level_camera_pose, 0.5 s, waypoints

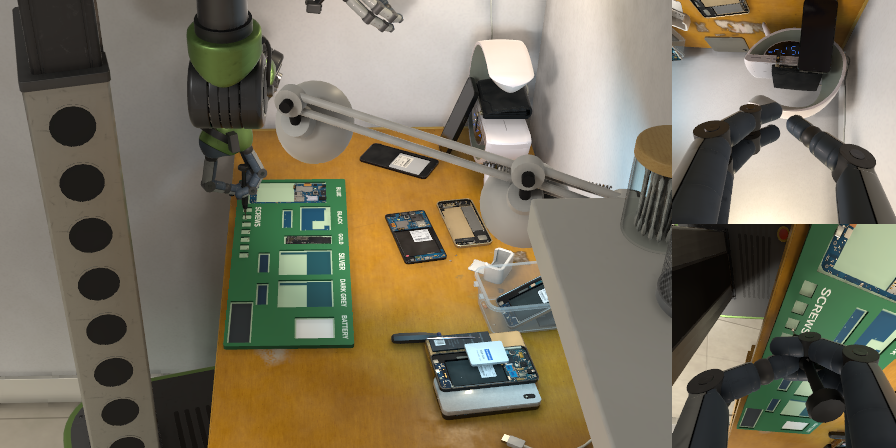R -165 994 1453, 12 98 -15, 89 -4 44, 0, tips 0 4 125, 12 -2 128, -12 3 128. L 98 752 1655, 77 64 -8, 8 4 100, 4, tips 0 11 146, 12 -10 147, -12 -10 147. Base. Camera 1054, 0 58 81, 100 0 0
R459749613512598485589496544000t500500500i500500500m500500500 L525688664577564492508504600004t500500500i500500500m500500500 B500500500

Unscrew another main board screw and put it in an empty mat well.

R459750614512598485589496545000t500514487i500486490m500488492 L525688664577564492508504600005t500501500
